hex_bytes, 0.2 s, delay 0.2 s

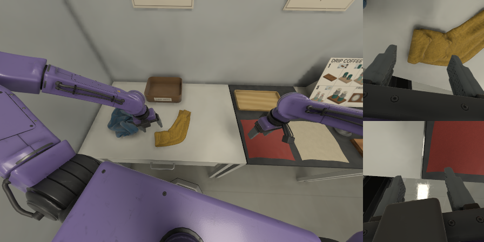R 361 514 250, 0 100 0, 97 0 23, 64. L -152 558 313, 14 99 4, 96 -15 25, 80. Base. Head 17 58. Camera 1474, 0 85 53, 100 0 0

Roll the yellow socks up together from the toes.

800800800800800800508800800800800800800265800800800800800
